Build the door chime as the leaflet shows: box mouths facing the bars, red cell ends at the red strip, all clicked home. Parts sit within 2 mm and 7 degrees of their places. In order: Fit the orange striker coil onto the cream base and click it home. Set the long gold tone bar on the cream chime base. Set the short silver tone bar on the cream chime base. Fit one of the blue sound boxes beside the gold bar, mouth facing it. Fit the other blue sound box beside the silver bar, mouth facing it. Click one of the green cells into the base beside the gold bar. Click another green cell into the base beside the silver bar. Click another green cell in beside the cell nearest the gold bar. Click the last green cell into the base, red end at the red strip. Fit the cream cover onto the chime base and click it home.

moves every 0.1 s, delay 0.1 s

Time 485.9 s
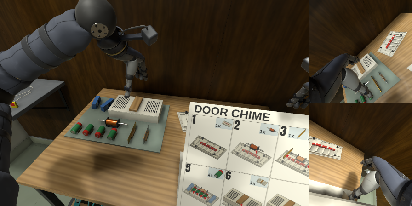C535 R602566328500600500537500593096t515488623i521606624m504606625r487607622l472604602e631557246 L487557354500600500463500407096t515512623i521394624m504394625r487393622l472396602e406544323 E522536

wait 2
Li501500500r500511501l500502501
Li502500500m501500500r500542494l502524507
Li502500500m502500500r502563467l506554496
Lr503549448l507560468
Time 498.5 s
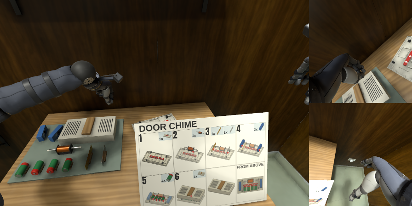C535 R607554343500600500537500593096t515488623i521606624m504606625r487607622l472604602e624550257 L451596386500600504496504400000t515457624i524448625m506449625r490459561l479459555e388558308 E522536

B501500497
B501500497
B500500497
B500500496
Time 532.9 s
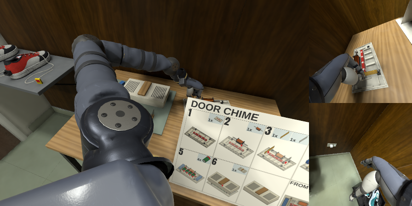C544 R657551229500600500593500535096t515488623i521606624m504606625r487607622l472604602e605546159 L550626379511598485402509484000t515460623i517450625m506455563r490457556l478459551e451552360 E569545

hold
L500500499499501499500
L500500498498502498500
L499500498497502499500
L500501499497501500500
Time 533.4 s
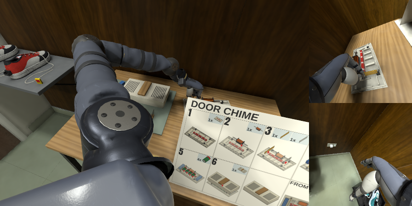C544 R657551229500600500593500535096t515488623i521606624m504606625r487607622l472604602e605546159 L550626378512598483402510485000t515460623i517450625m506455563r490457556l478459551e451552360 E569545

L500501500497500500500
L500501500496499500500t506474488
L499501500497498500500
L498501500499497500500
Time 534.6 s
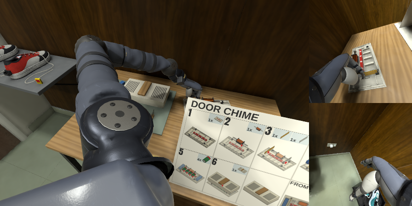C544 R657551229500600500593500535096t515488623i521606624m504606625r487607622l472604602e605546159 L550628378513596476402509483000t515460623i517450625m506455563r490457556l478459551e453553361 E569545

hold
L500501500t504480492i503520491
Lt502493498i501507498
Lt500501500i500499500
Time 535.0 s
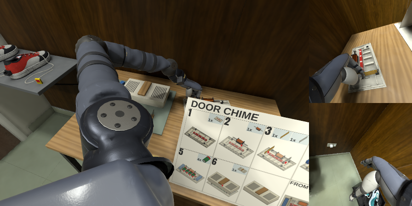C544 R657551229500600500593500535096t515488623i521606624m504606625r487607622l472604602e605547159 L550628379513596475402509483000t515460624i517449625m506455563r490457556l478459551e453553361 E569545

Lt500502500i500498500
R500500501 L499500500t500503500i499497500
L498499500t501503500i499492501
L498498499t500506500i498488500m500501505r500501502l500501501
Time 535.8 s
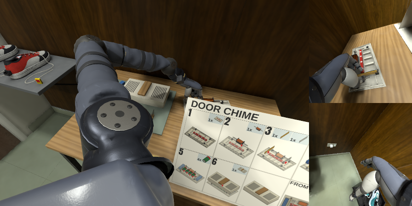C544 R657551229500600500594500535096t515488623i521606624m504606625r487607622l472604602e605546159 L549626378512596475402508483006t515468624i516437625m506457569r490459561l478460555e451552360 E569545

L500474500m500500502e492500497
L500478500m500501503r500500502l501500502e493501498
L500485500m500500502r500500502e496501498
L500494500m500500502r500500502l500500502
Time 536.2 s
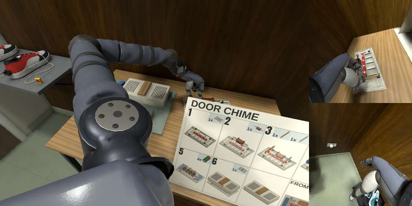C544 R657551229500600500593500535096t515488623i521606624m504606625r487607622l472604602e605546159 L549616379513596475402509483005t515468624i516439625m506458572r490459563l478461557e449552359 E569545

Lm500499502r500500502l500500502
hold
Lm500499501r500501501
L499499499t499505500i499495500
L495496498500501500500
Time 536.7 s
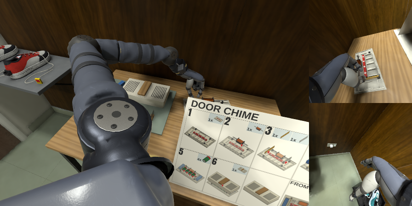C544 R657551229500600500593500535096t515488623i521606624m504606625r487607622l472604602e605546159 L549615379513596475402508483005t515468624i516439625m506457574r490459566l478461560e449552359 E569545

L488493495500502500500t500504500
L476494491500505500500
L463497486500507501500
L455499483500509501500
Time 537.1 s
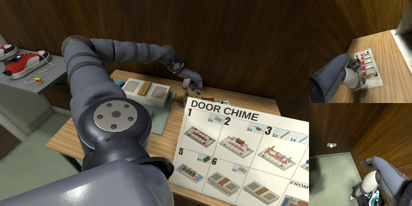C544 R657551229500600500593500535096t515488623i521606624m504606625r487607622l472604602e605546159 L542613376511596475401508489012t515473624i515434625m506457574r490460566l478461560e441550354 E569545

L451500481500510500500
R500500499 L450500480499510500500e466503472
L450500480499510501500e468503470
L449500481500510501500
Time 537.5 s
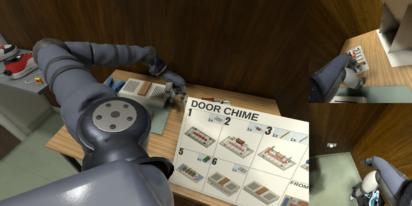C544 R657551229500600500593500536096t515488623i521606624m504606625r487607622l472604602e605546159 L523613369507596474400508501012t515473624i515434625m506457574r490460566l478461560e430550346 E569545

L450501482500510501500
L459505484499509501500
L469510488499507501500
L483511494
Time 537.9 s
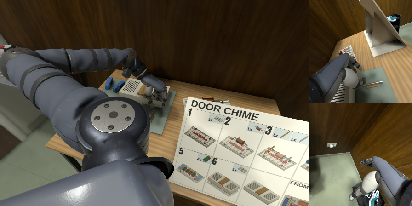C544 R657551229500600500593500535096t515488623i521606624m504606625r487607622l472604602e605546159 L501614360503596473401507516012t515473624i515434625m506457574r490460566l478461560e418550332 E569545

R500500501 L494510499
L499506500
L500502501
L500501500
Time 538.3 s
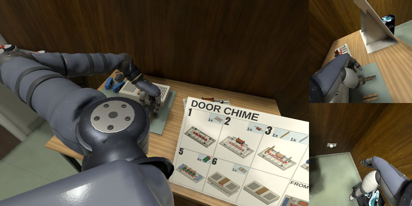C544 R657551229500600500594500535096t515488623i521606624m504606625r487607622l472604602e605546159 L498618359502596473402507517012t515473624i515434625m506457574r490460566l478461560e417550331 E569545

hold
hold
hold
L500506501t500496500i501505500
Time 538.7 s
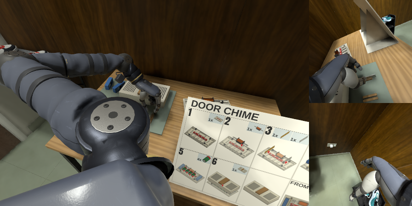C544 R657551229500600500593500535096t515488623i521606624m504606625r487607622l472604602e605546159 L498618359502596473402507517012t515473624i515434625m506457574r490460566l478461560e417550331 E569545

L500513501500501500500
L501515500t500496500i501505500
L500514500t500496500i500505500
L500513500i500505500
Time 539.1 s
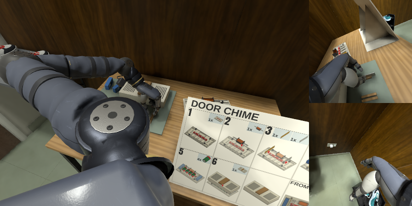C544 R657551229500600500593500535096t515488623i521606624m504606625r487607622l472604602e605546159 L498624359501596472402507518005t515468624i516440626m506457574r490460566l478461560e418552333 E569545

L500511500t500497500i500505500
R500500499 L500507500t500496500i501506500
L501505500i501506500
Lt500496500
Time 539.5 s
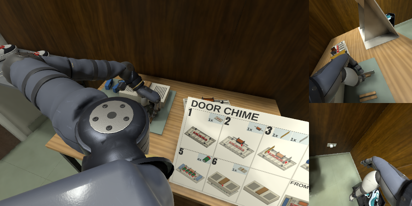C544 R657551229500600500593500535096t515488623i521606624m504606625r487607622l472604602e605546159 L498628360501596473402507518000t515464624i517447626m506457574r490460566l478461560e419553334 E569545

Lt500496500
Lt499500500i500502499
R500500501 L499500500t501490496i502513495m500500499r500500499l501500499
Lt502480492i504522490m500500497r500500497l501500497
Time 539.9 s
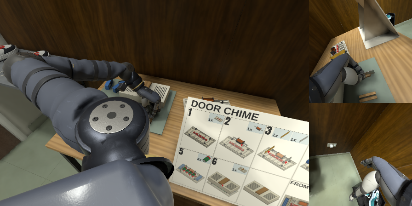C544 R657551229500600500594500535096t515488623i521606624m504606625r487607622l472604602e605546159 L498628360501596473402507518000t515462624i517449625m506457574r490460566l479461559e419553334 E569545

Lt503473488i505527486
Lt503474488m500500497r500500497l501500497
Li505526486m500500497r500500497
Lm500500497l500500498
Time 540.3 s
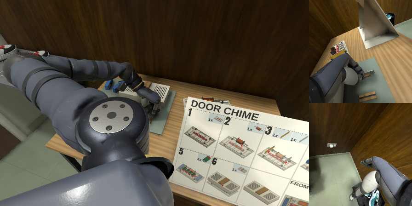C544 R657551229500600500594500535096t515488623i521606624m504606625r487607622l472604602e605546159 L498628360501596473402507518000t515461624i517451625m506456571r490460562l479461556e419553334 E569545

L500499500m500500497r500500497l500500498
L500497500
L500494500t504474488m500500497r500499497l500499498
L500488499
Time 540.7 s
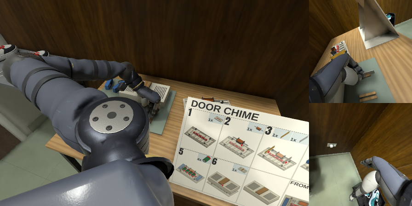C544 R657551229500600500593500535096t515488623i521606624m504606625r487607622l472604602e605546159 L498627360501596473402507518000t515461624i517450625m506456567r490460559l479460554e419553334 E569545

L500481500m500500497l500499498
L503469501
R500500499 L510462502500499500500m500499498r500499499l500499499
L528469504500497500500
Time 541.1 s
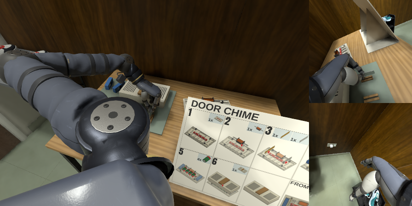C544 R657551229500600500593500535096t515488623i521606624m504606625r487607622l472604602e605546159 L499617360501596473402507518000t515461624i517450625m506456564r490459557l478459552e418551332 E569545

R500500499 L546482508500496500500
L556493511500496500500r499499499
L557498512500495500500
L556500511500495499500
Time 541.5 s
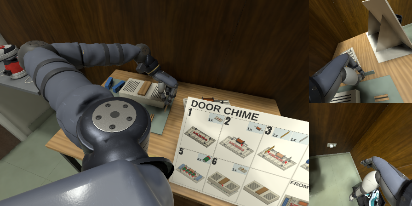C544 R657551229500600500593500535096t515488623i521606624m504606625r487607622l472604602e605546158 L522610364503596473401506511000t515461624i517450625m506455563r490458556l478458551e429549345 E569545

L556500510500495499500
R500500500 L556499511501495499500
R501500500 L557500511501495500500
L557500511501495500500
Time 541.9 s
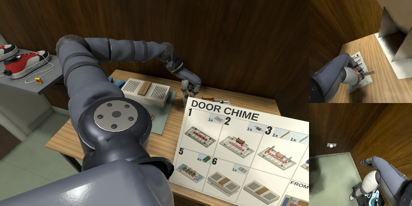C544 R657551229500600500594500535096t515488623i521606624m504606625r487607622l472604602e605546159 L543610368505596473400507505000t515461624i517450625m506455563r490458556l478458551e443550355 E569545

L557500511500495499500
L556500511500494499500
L557500511501494500500
L557502511501495500500e551505511
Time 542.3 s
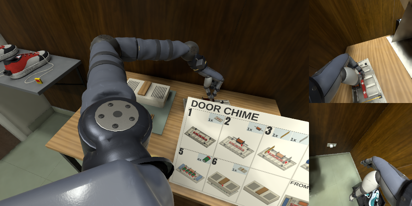C544 R657551229500600500593500535096t515488623i521606624m504606625r487607622l472604602e605546159 L571610373507596473400507497000t515461624i517450625m506455563r490458556l478458551e469555366 E569545

L553506511501495500500e550503507
L537516509
R499500500 L520525505501498499500
L507522503
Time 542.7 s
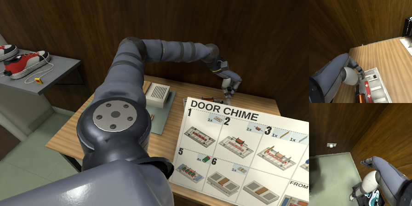C544 R657552229500600500594500535096t515488623i521606624m504606625r487607622l472604602e605546159 L588616376508596473401507492000t515461624i517450625m506455563r490458556l478458551e485557367 E569545

L501514502
L499507501501499500500
hold
R500500499 L500500500501500500500t505474488r500499500
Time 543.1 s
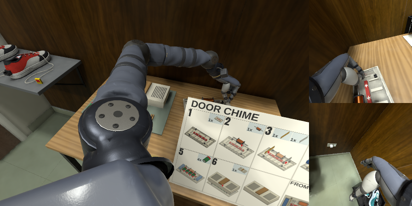C544 R657551229500600500593500535096t515488623i521606624m504606625r487607622l472604602e605546159 L589620376509596474401507491000t515461624i517450625m506455563r490458556l478458551e486559367 E569545

R500500499 L500500500
hold
R500500500
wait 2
L499503501500498501500
L499506502501497502500
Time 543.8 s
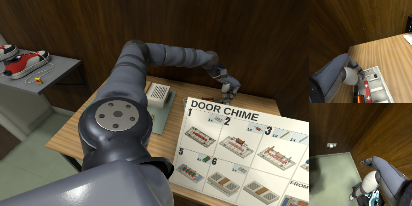C544 R657551229500600500594500535096t515488623i521606624m504606625r487607622l472604602e605546159 L589620376509596475401507491000t515461624i517450625m506455563r490457556l478458551e486559367 E569545

L499508502504499501500
L500507500506501500500
L499506499505502500500
L499504499503501500500
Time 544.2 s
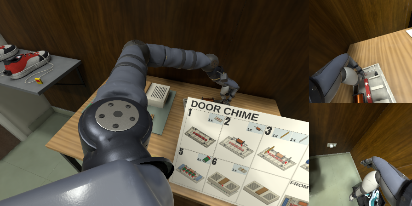C544 R657551229500600500593500535096t515488623i521606624m504606625r487607622l472604602e605546159 L588624377508598480401506491000t515461624i517450625m506455563r490457556l478458551e486559367 E569545

L499504500502500500500
L500503500
L501502499501497500500
L502501498502494500500
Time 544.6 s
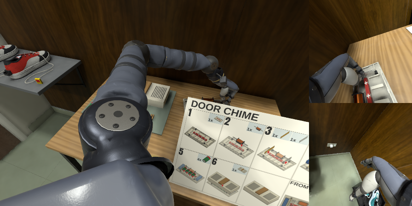C544 R657551229500600500593500535096t515488623i521606624m504606625r487607622l472604602e605546159 L588625377508598483401506490000t515461624i517451625m506455563r490457556l478458551e486559367 E569545

hold
L501500499t506474487i505525487
hold
hold
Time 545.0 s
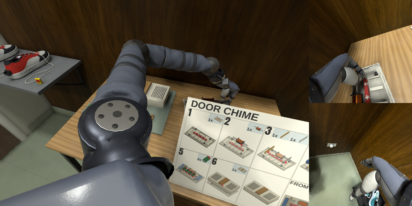C544 R657551229500600500593500535096t515488623i521606624m504606625r487607622l472604602e605546159 L589626377509598485401507486000t515460623i517450625m506455563r490457556l478458551e486558367 E569545

L499500499500500499500
hold
L500499500
L501499500
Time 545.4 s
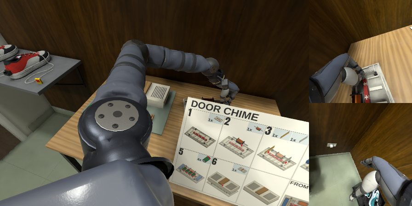C544 R657551229500600500593500535096t515488623i521606624m504606625r487607622l472604602e605546159 L589626376510598485401508486000t515460623i517450625m506455563r490457556l478458551e485559367 E569545

L499500498500502498500
L498500497500503495500
L498500498498502496500
L499501499497501499500
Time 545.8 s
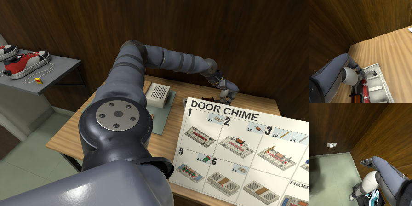C544 R657551229500600500593500535096t515488623i521606624m504606625r487607622l472604602e605546159 L589626376514598483401512489000t515460623i517450625m506455563r490457556l478458551e484559367 E569545

L500502500496500500500
L500502500496500500500
R500500500 L499501500497498500500
L499500499498496500500
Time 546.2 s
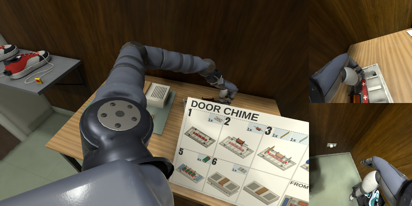C544 R657551229500600500593500535096t515488623i521606624m504606625r487607622l472604602e605546159 L588626375513597479401511488000t515460623i517450625m506455563r490457556l478458551e484560367 E569545

L499501500498498500500
R500500499 L501501500499502500500
R500500499 L501502500499502501500
L500503501499500501500
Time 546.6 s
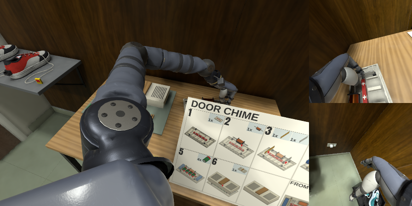C544 R657551229500600500593500535096t515488623i521606624m504606625r487607622l472604602e605546158 L588627376513596477401510487000t515460623i517450625m506455563r490457556l478458551e485560367 E569545

L500503501498499500500
L500503500
R500500500 L499502500
hold
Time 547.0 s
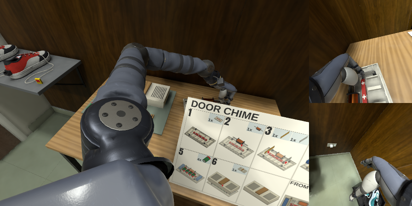C544 R657551229500600500593500535096t515488623i521606624m504606625r487607622l472604602e605546158 L588628376513596475402510486000t515460623i517450625m506455563r490457556l478458551e485561367 E569545

hold
hold
L500501500t503487495i502514494
Lt500501500i500501500
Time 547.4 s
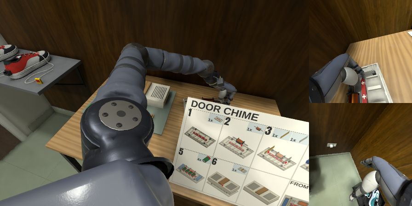C544 R657551229500600500594500535096t515488623i521606624m504606625r487607622l472604602e605546159 L588628376513596475402510486000t515460623i517450625m506455563r490457556l478458551e485561367 E569545

Lt500501500i500499500
L499500500t500502500i500497500
Lt500503500i499496500
L498499500t501507500i499490499m500501503r500501502l500501501
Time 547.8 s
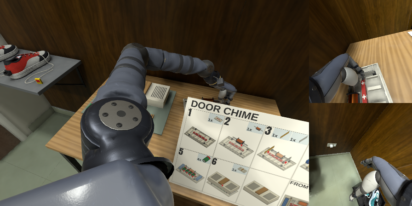C544 R657551229500600500593500535096t515488623i521606624m504606625r487607622l472604602e605546159 L588628376513596475402510486000t515462623i517449626m506455563r490457556l478458551e485561367 E569545

L498498500t500509501i498487499m500500506r500501504l500501504
L499496500t500510501i499490498m500501504r500501503l500501503
L500491500t500505501i500496500m500500506r500501506l501501505
L500486500t500499501i500501501m500500505l501501504
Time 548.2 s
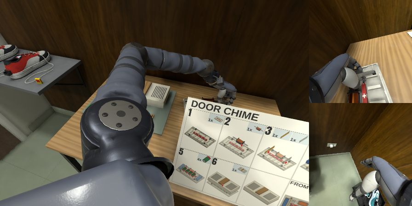C544 R657551229500600500593500535096t515488623i521606624m504606625r487607622l472604602e605546159 L588627376513596475401510486010t515471624i515437624m506456568r490459560l478460555e484561367 E569545

L500479500t500496500m500500505r500501505l501501504e497489501
L501474499t500496500r500500502e498489501
L501477499r500500502
L500486500r500500501
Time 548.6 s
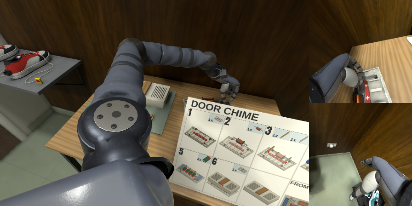C544 R657551229500600500594500535096t515488623i521606624m504606625r487607622l472604602e605546159 L588618376514596475402510486006t515468624i516439626m507457574r490460565l479461559e483557367 E569545

L500493501
L500498500
hold
hold
hold
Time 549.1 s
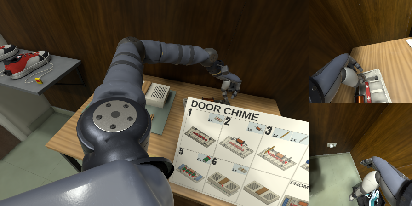C544 R657551229500600500593500535096t515488623i521606624m504606625r487607622l472604602e605546159 L588615376513596475402510486005t515468624i516439626m507457574r490460566l479461559e482556367 E569545

hold
L499500501
L498500501
hold
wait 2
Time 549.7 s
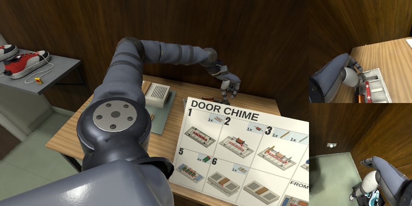C544 R657551229500600500593500535096t515488623i521606624m504606625r487607622l472604602e605546159 L588615376513596475402510486005t515468624i516439626m507457574r490460566l479461559e482556367 E569545

R500497500 L500498500
R500491500e500492501 L500492500e500492500
R500483500e500485501 L500483500e500485500
R499477500e500479502 L500476500e500482499
R499477500e500479501 L500477499e500480500
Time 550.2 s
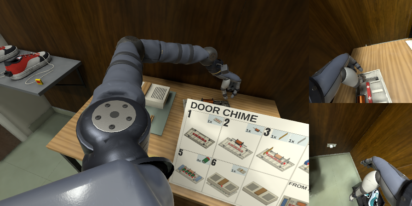C544 R657550229500600500593500536096t515488623i521606624m504606625r487607622l472604602e605544159 L588614376513596475402510486005t515468624i516439626m507457574r490460566l479461559e482555367 E569545

R500480500e500481500 L500481499e500480500
R500482500e500481500 L500481500e500481500
R500483500e500482499 L500483500e500482500
R500481500e500481499 L500481500e500480500
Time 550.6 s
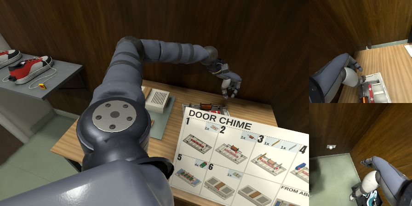C544 R657549229500600500593500536096t515488623i521606624m504606625r487607622l472604602e605544159 L588613376513596475402510486005t515468624i516439626m507457574r490460566l479461559e482555367 E569545

R500483500e500481498 L500483500e501479500
R500489500e500486498 L500488500e501484500
hold
hold
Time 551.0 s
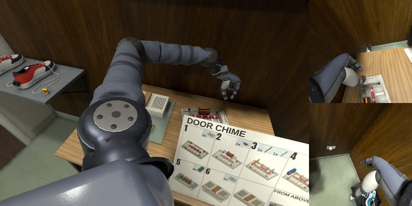C544 R657552229500600500593500535096t515488623i521606624m504606625r487607622l472604602e605547159 L588616376513596475402510486005t515468624i516439626m507457574r490460566l479461559e482557367 E569545

hold
hold
hold
R499499499 L491500502500498500500t500507500i500492500
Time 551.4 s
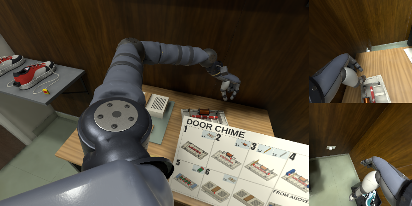C544 R657552229500600500594500535096t515488623i521606624m504606625r487607622l472604602e605547159 L588616376513596475402510486005t515468624i516439626m507457574r490460566l479461559e482557367 E569545

L480502505501495500500t500516500i500484500
L466504509502492501500t500523500i500477500
L455504513502489502500t500526500i500475500
L447505515502487502500t500523500i500478500
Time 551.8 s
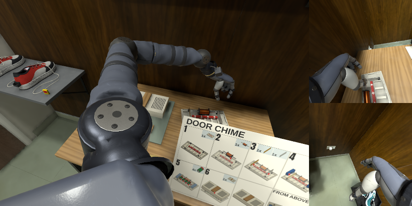C544 R657552229500600500593500535096t515488623i521606624m504606625r487607622l472604602e605547159 L577617379515597478403509477034t515487625i515419626m507456574r490460566l479461559e469555366 E569545

L442507516502486502500t500521498i500481498
L441507516502485502500i500488498e452493483
L441507517502485502500e455494481
L441507517502485503500e458493478
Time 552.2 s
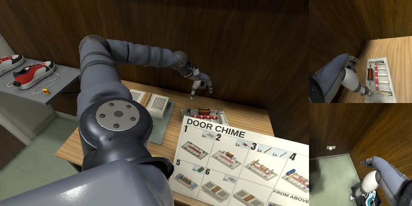C544 R657551229500600500594500535096t515488623i521606624m504606625r487607622l472604602e605547159 L556619386516597484409508460068t515510623i515396624m507456574r490460566l479461559e453552361 E569545

L441507517502485503500e462491477
L441507516501485503500
L440506517501485503500
L440507518502485503500
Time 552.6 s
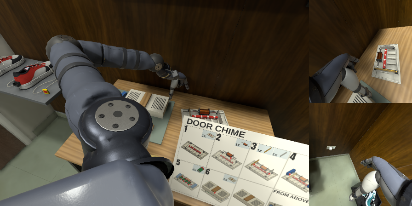C544 R657551229500600500593500536096t515488623i521606624m504606625r487607622l472604602e605547159 L527623394515598491422506438071t515512623i515396624m507456574r490460566l479461559e433547348 E569545

L441507517502485503500e475492476
L441507517501485504500e478494477
L441507518501485504500
L441507518501485504500
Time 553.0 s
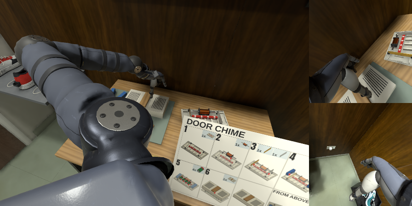C544 R657552229500600500593500535096t515488623i521606624m504606625r487607622l472604602e605547159 L504625401513599496436505424071t515512623i515396624m507456574r490460566l479461559e425545341 E569545

L441507517501486503500
L441507517500485503500e489497485
L441506518500485503500e492500489
L441506518500485504500e493500490
